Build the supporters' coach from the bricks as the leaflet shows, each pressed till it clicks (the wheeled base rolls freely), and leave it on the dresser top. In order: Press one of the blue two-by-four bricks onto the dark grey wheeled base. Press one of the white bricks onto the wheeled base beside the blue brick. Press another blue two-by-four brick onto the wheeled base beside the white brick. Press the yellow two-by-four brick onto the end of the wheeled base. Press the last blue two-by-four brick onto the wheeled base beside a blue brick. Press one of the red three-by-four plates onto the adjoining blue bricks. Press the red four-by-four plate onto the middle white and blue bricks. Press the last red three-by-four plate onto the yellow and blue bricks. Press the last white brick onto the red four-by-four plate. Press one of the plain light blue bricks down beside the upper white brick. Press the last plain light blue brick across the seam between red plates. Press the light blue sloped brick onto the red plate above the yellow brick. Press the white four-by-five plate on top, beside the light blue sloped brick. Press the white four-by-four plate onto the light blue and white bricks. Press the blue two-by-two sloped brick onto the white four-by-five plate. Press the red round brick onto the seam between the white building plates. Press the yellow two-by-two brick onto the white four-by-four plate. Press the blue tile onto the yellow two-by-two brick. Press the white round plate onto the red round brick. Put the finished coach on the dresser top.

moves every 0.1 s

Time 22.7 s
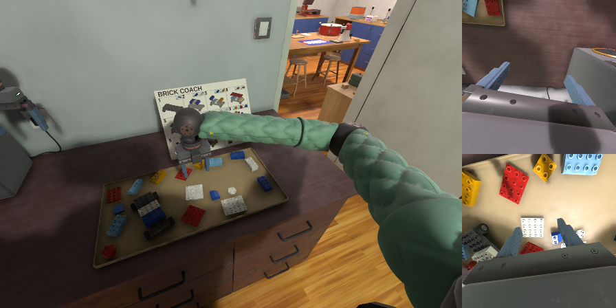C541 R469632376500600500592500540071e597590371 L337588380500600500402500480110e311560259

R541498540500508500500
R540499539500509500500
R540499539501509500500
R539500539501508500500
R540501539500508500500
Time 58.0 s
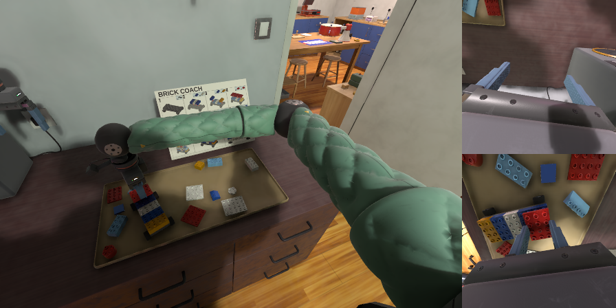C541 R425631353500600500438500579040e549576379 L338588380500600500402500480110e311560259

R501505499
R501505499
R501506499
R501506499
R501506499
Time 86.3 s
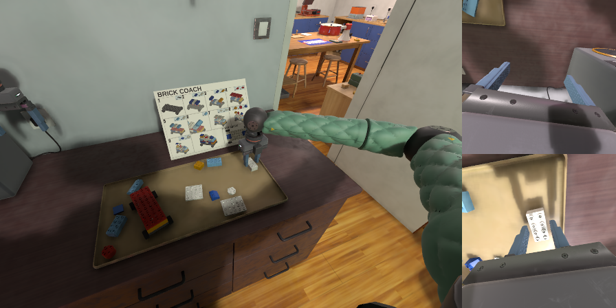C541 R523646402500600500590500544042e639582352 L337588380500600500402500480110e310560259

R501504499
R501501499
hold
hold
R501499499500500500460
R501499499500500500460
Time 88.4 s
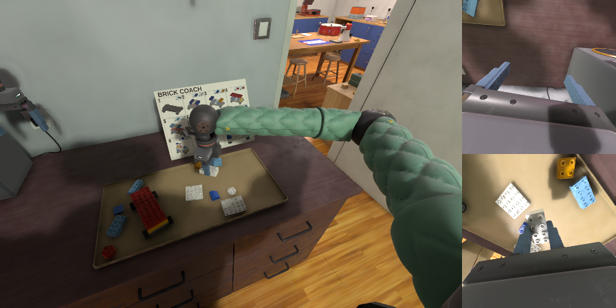C541 R478629375500600500526500597030e604579371 L337588380500600500402500480110e311560259

R454493470500474500500
R455497471500474501500e449499513
R455498471500474501500
R455499470500475501500
R454498470500475500500
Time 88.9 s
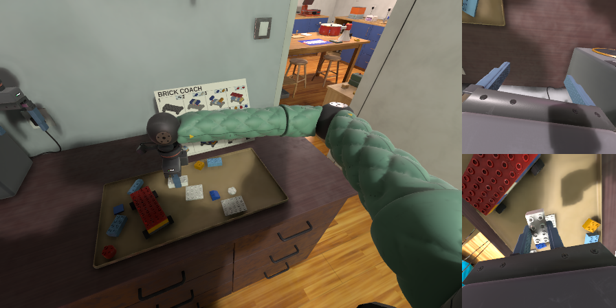C541 R453628360500600500478500597030e578577378 L337588380500600500402500480110e311560259

R455498471500475500500
R458498473500476501500
R465499477500480501500
R475500482500485500500
R485501489500491500500
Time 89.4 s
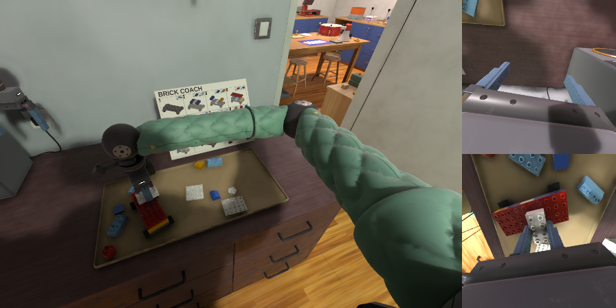C541 R433628347500600500441500581030e555577379 L338588380500600500402500480110e312560259

R494501495500496501500
hold
R501499499
hold
hold
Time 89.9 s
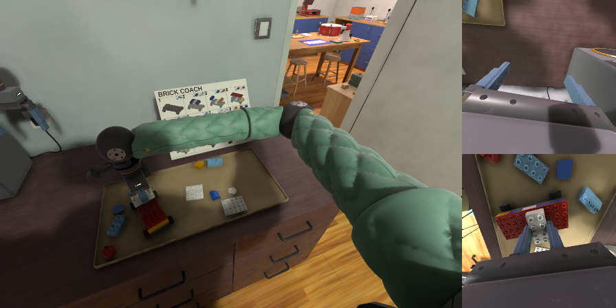C541 R431629346500600500438500579030e552577379 L338588380500600500402500480110e311560259

R501499499
hold
hold
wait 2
R501500500
R502503500
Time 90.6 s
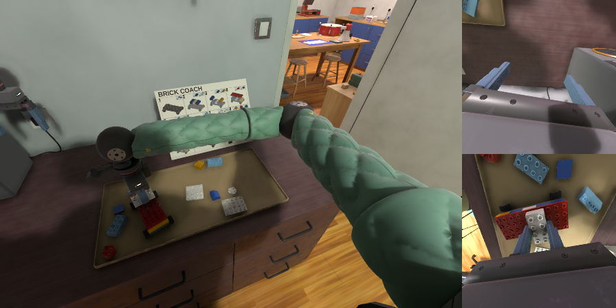C541 R431629346500600500439500579030e552577379 L338588380500600500402500480110e311560259

R502505500500499500500
R502505500
R501505500
R501505499
R501505499
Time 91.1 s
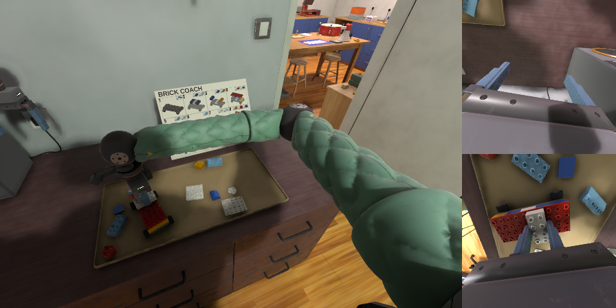C541 R431632346500600500438500578030e553579379 L338588380500600500402500480110e311560259

R501506499
R501508499
R501509500
R501511500
hold
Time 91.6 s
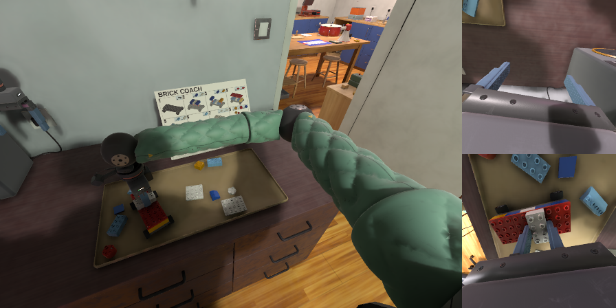C541 R431633347500600500438500578030e553580379 L337588380500600500402500480110e311560260

R501509499
hold
hold
R502505499
R502501499
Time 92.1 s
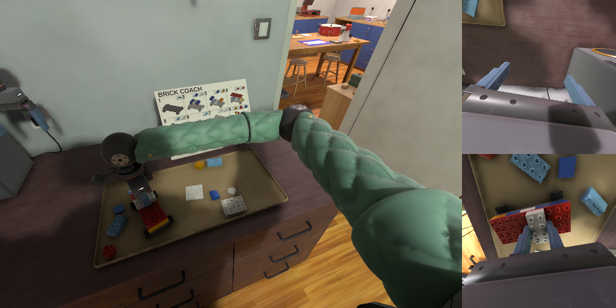C541 R431633347499600500438500578030e553580379 L337588380500600500402500480110e311560260

R501499499
R501498499500500499510
R502498499500500500509
hold
hold
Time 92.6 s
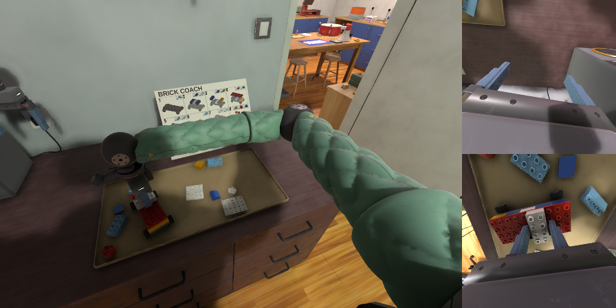C541 R431633346499600500438500578039e553579379 L338588380500600500402500480110e311560259

R501497499
R501490499
R500482499
R499476498500502500500
R497475495500505500500
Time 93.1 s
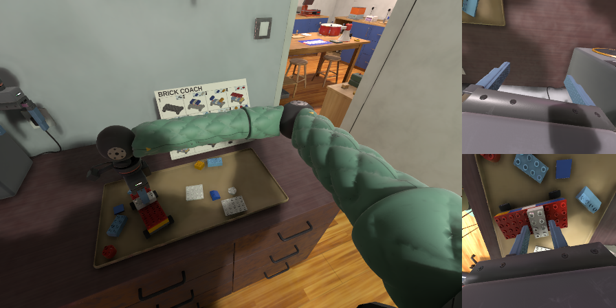C541 R431628346500600500438500579039e552576379 L338588380500600500402500480110e311560259

R489483490500513500500
R480492485500522500536
R473499481500528500500
R469500478500532500500
R470501478500532500500
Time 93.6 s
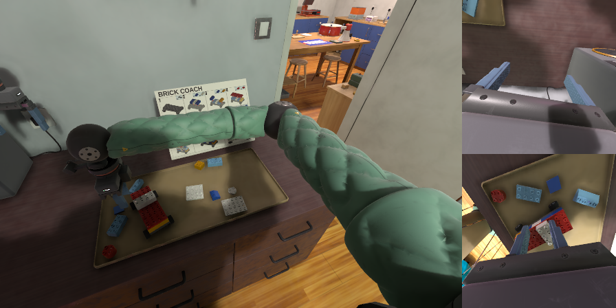C541 R419623338500600500476500597039e539577377 L338588380500600500402500480110e311560259

R473505480500529500500
R481515485500521500500
R489525490500514500500
R495530495500507501500
R499531498
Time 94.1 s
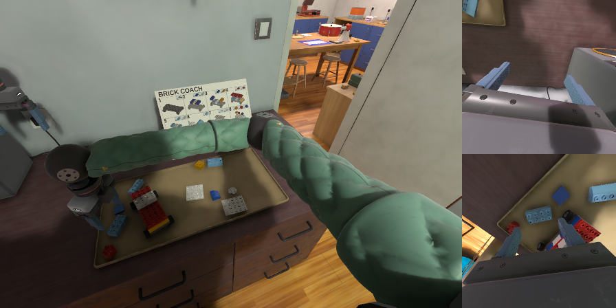C541 R410633332500600499511501599075e528585374 L338588380500600500402500480110e312560259

R501523499
R501514499
R501506499501500500500
hold
hold
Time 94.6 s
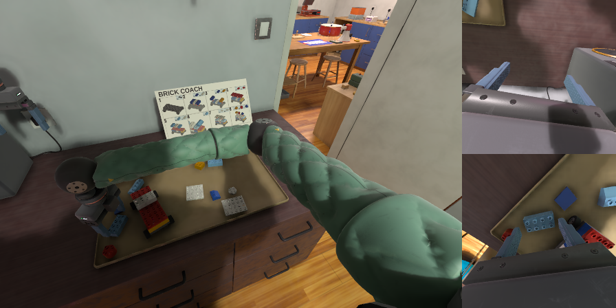C541 R409641332500600500511500599075e528588373 L338588380500600500402500480110e312560259

hold
hold
R501503500
R501507500
R501509499
R501509499
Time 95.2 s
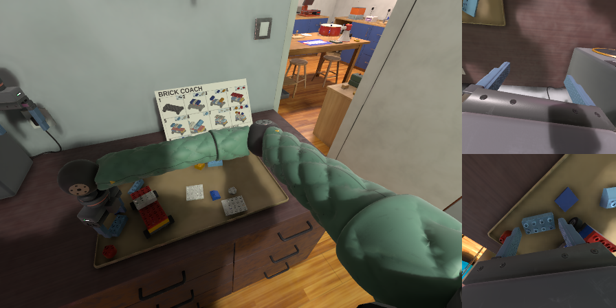C541 R410644332500600500511500599075e529590372 L338588380500600500402500480110e312560259

R501509499
R501508499
R501505499
hold
hold
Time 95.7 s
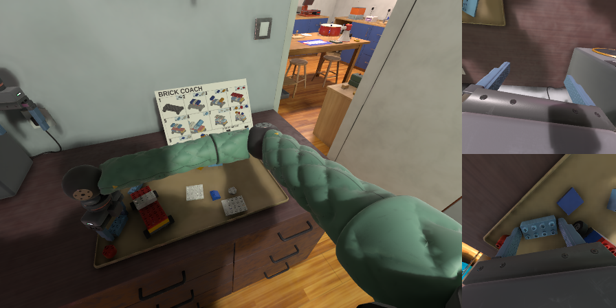C541 R409648332500600500511500599075e529592372 L338588380500600500402500480110e312560259

hold
R501498500500500500460
R501498500500500500460
R501498499500500500460
R501499499500500500490
R501493499500500500490
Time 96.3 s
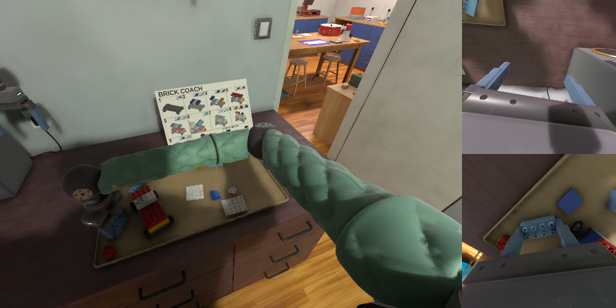C541 R409648332500600500511500599062e529592372 L338588380500600500402500480110e312560259

R501484499500500500490
R501472500
R502462501500502500500
R506457507500507500500
R511460515500516500500
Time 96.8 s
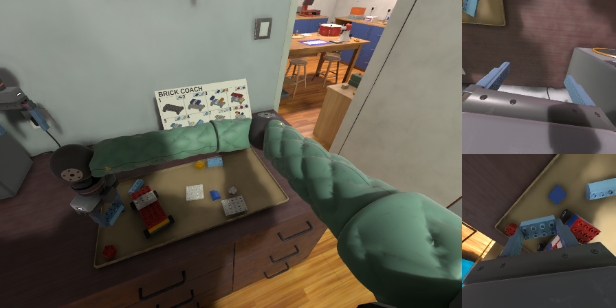C541 R410633333500600500516500599062e529584374 L338588380500600500402500480110e312560259

R516473524500524500500e518497505
R520486532500530500500
R521495533500531500500
R521498532500531500500
R517499527500527500500
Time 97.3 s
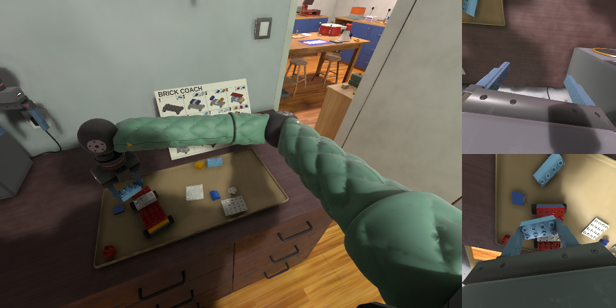C541 R420625349500600500564500577062e542584376 L338588380500600500402500480110e311560259

R513500520500520500500
R508501511501511500500
R504501504501505500500
R502500501
hold
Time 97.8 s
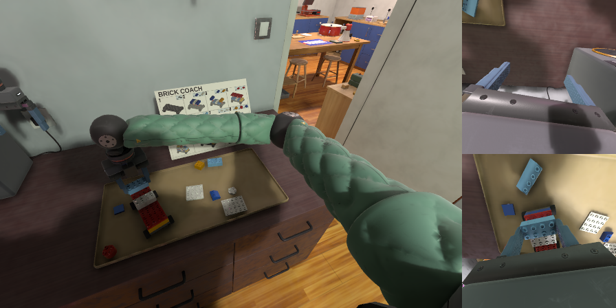C541 R423626356500600500578500562062e547585377 L338588380500600500402500480110e311560259

hold
hold
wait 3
R501500499
R501503499
R501505499
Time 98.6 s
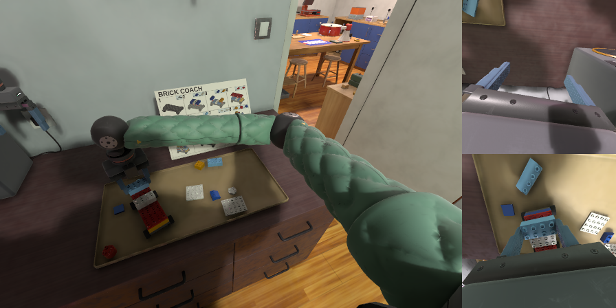C541 R423628356500600500578500563062e547585377 L338588380500600500402500480110e311560259

R501505499
R501505499
R501505499500501500500
R501505499
R501505499
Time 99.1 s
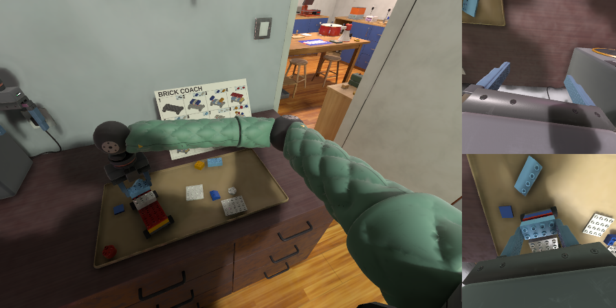C541 R423631355500600500579500562062e547587376 L338588380500600500402500480110e311560259

R502505499
R502505499
R501506499
R501507499
R501509499
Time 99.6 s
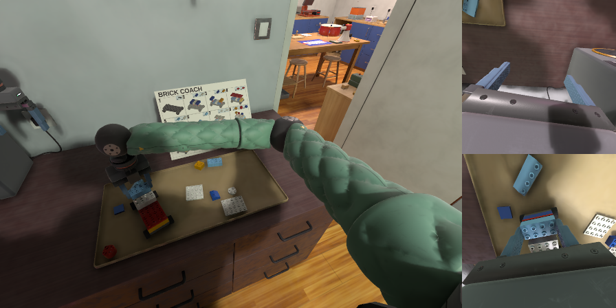C541 R423633356500600500578500562062e547588376 L338588380500600500402500480110e311560259

R501511500
hold
hold
hold
hold
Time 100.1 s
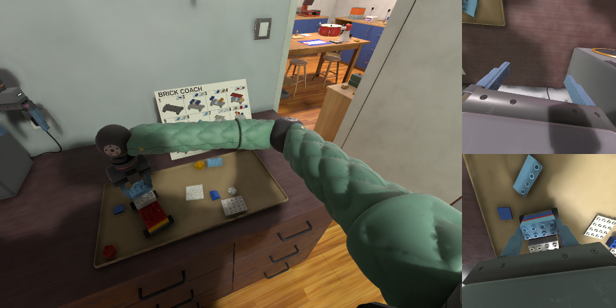C541 R423634356500600500578500562062e547589376 L338588380500600500402500480110e311560260

hold
R502504499
R502500499500500500510
R501499499500500500509
hold
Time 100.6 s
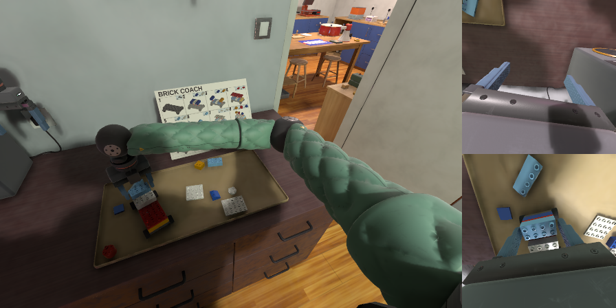C541 R423634356500600500579500562072e548588376 L338588380500600500402500480110e312560259

hold
R502497498
R502491499
R501484499
R501483499
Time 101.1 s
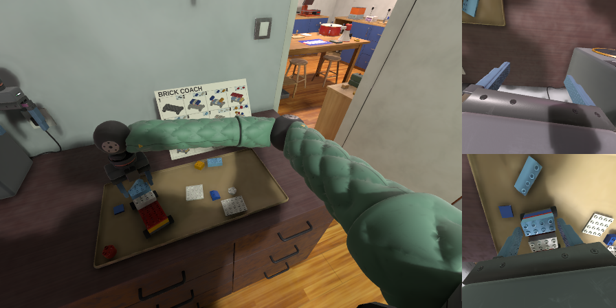C541 R423630355500600500579500562071e547587376 L338588380500600500402500480110e311560259

R502487500
R508492506500502500500
R517496513500504500500
R528499521500506500500
R537499529500509500500
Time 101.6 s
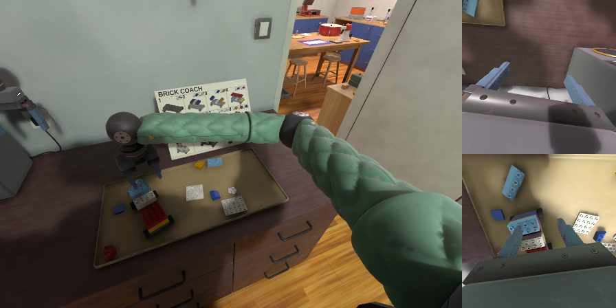C541 R432627363500600500583500556071e555585377 L338588380500600500402500480110e312560259

R542498534500510500500
R543498534500510500500
R544499534500510500500
R543500534500510500500
R543501535500511500500
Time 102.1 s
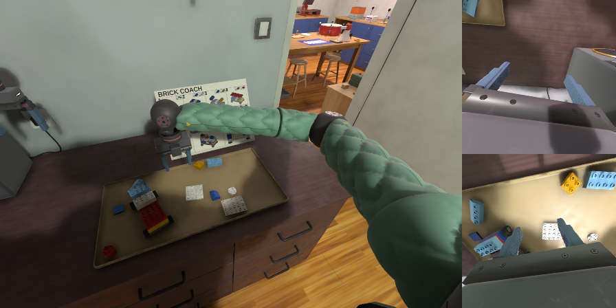C541 R453627380500600500591500541071e579584376 L338588380500600500402500480110e311560259

R543504535500511500500
R544508535500511500500
R542510533500510500500
R540512531500509500500
R536514529500509500500
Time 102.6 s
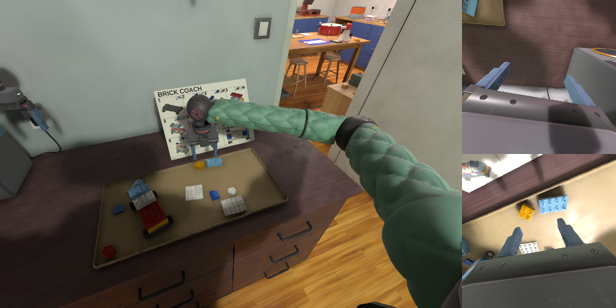C541 R477633400500600499598501521071e598585371 L337588380500600500402500480110e311560259

R528515522501507500500
R518514514501504500500
R509512507500502499500
R504510502
R501507499
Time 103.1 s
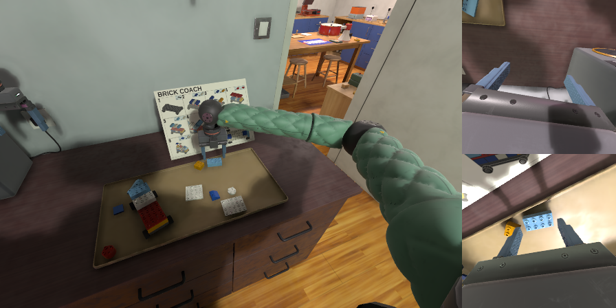C541 R483641405500600499599500515071e604588369 L337588380500600500402500480110e311560258

R501503499
R501500499
hold
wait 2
R501503500500500501497
R500507500
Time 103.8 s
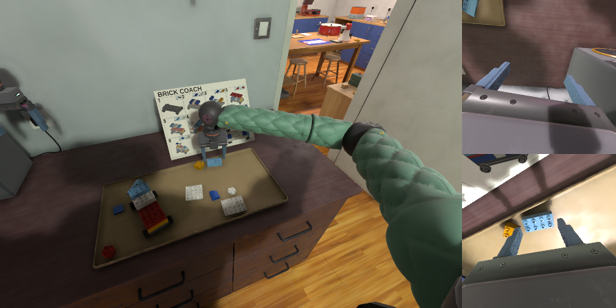C541 R483642405500600500599500515071e604589368 L337588380500600500402500480110e311560259

R500509499
R500509499
R501509499
R501508499
R501505499
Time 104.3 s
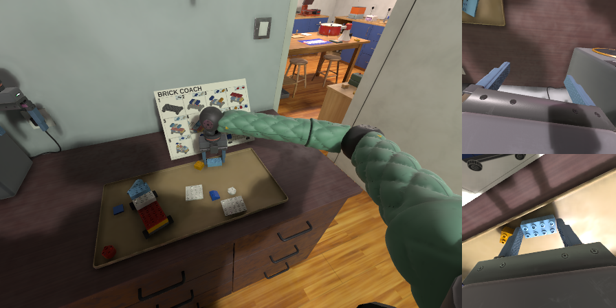C541 R483647405500600500599500515068e604591368 L337588380500600500402500480110e311560259

hold
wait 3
R501498499500500500460
R501498499500500500460
R501498499501500500460
R501499499501500500490
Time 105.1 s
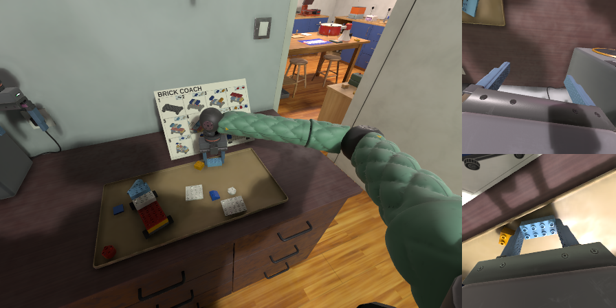C541 R483648405500600500599500515062e604591368 L337588380500600500402500480110e311560259

R501494500500500500490
R501485500500500500490
R501472499
R500461496
R495458489499498500500
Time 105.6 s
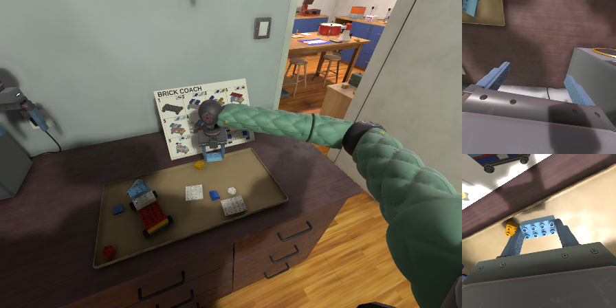C541 R483637405500600500599500515062e604587369 L337588379500600500402500480110e311560258

R488461479499495500500
R480471468500493500500
R474485459500492500500
R472495455500491500500
R472498454500490500500e471503507
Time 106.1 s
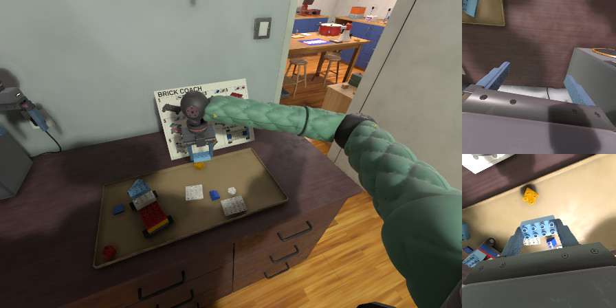C541 R471625388500600500596500528062e596584373 L337588380500600500402500480110e311560259

R472499455499490500500
R471499453499490500500
R472499454500491500500
R472499454500491501500
R472498454500490501500
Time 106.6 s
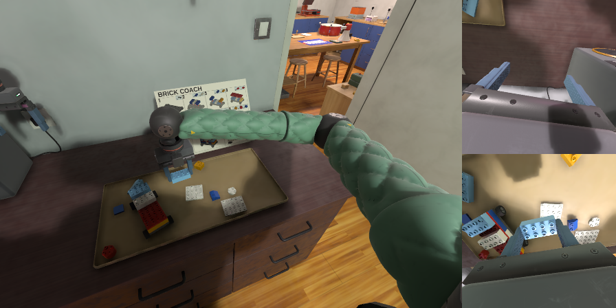C541 R457626366500600500590500543062e580586376 L337588380500600500402500480110e311560259

R471498454500490500500
R473499456500491500500
R474499457499491500500
R478499464499493500500
R484500473500495500500
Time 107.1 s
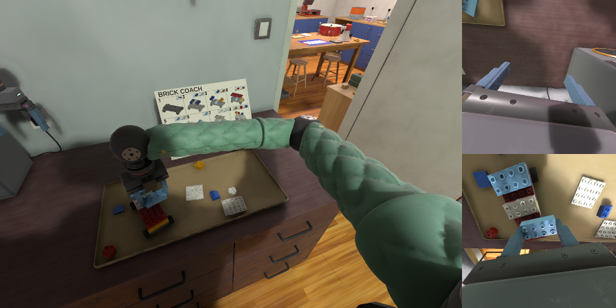C541 R441626341501600500581500559062e560588377 L338588380500600500402500480110e311560259

R492501484500497501500
R497500492500498501500
hold
hold
R501499500
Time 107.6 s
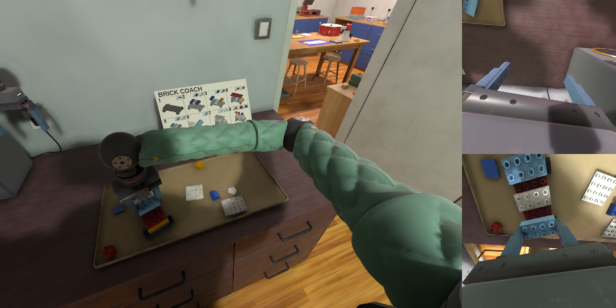C541 R438626337500600500579500562062e556589376 L338588380500600500402500480110e311560259

hold
hold
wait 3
R501500499
R502503499
R502505499
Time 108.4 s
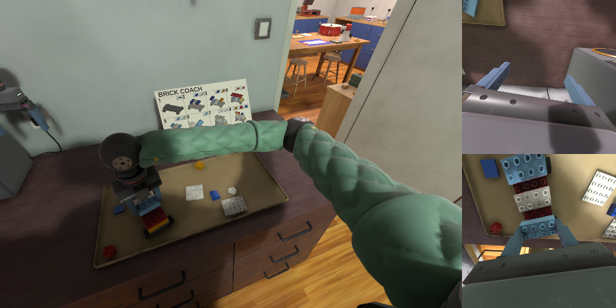C541 R438627337500600500579500562062e556589376 L338588380500600500402500480110e311560259

R501505499
R501505499
R501505499
R501505499
R501506499
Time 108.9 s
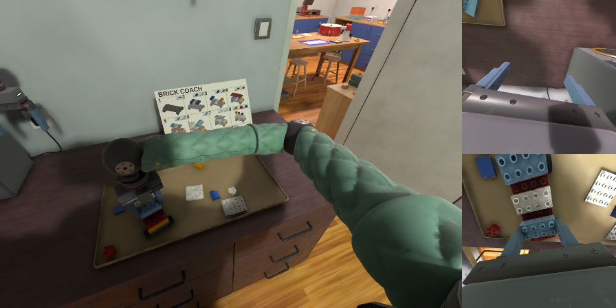C541 R438631337500600500579500562062e557591376 L338588380500600500402500480110e311560259

R501506499
R501506499
R501505499
R502507499
R502509499
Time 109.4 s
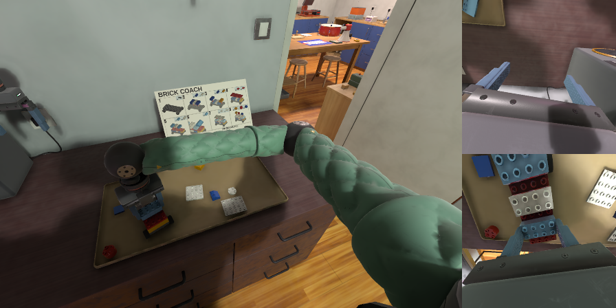C541 R438633337500600500579500562062e557592376 L338588380500600500402500480110e311560259

R501510499
R501510500
hold
hold
hold
hold
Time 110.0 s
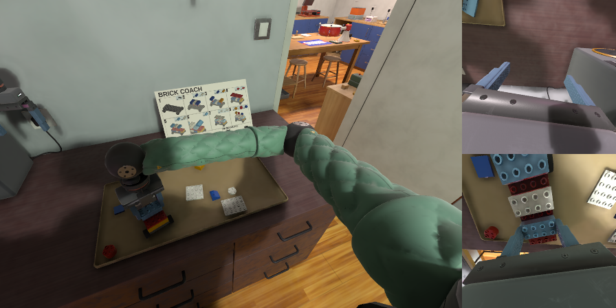C541 R438634337500600500579500562062e557593376 L338588380500600500402500480110e311560260

R502504498
R502501498
R502500499
R502499499500500500510
R502499499500500500509
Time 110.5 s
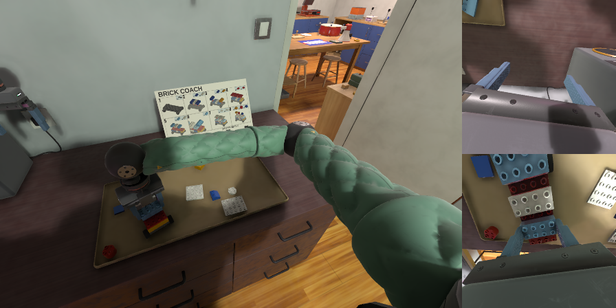C541 R438633337500600500579500562062e557593375 L338588380500600500402500480110e311560259

hold
hold
R501497498
R501490498
R501484499
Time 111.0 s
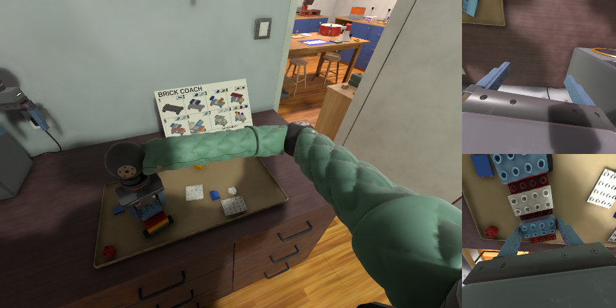C541 R438632336500600500579500562071e557592376 L338588380500600500402500480110e311560259

R501484500
R500487501500499500500
R494492507500495500500
R487496516500490500504
R478499527500484500500
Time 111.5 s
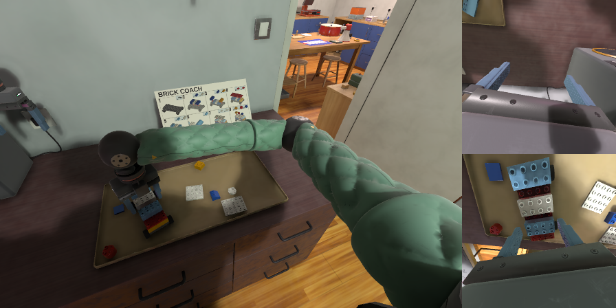C541 R435627340500600500573500568071e554588377 L338588380500600500402500480110e311560259

R470499536500479500500
R466498540500476500500
R465498541501476500500
R467498540501476501500
R469499538500477501500
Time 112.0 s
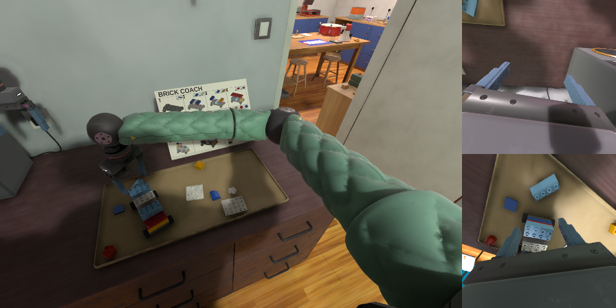C541 R417627362501600500538500592075e542580377 L338588380500600500402500480110e312560259

R477507529500483501500
R483516520501488501500
R492524511501493501500
R497527504
R500522500
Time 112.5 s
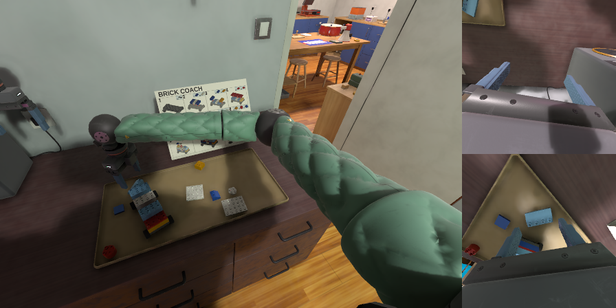C541 R409637372500600499519501598075e536582376 L338588380500600500402500480110e312560259

R501514499
R501505499
hold
R501499499
hold
R501499499
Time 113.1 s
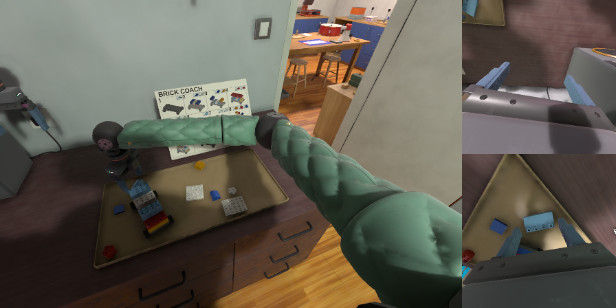C541 R409641372500600500519500598075e536584375 L338588380500600500402500480110e312560259

R501502499
R501507499
R501509499
R501509499
R501509499
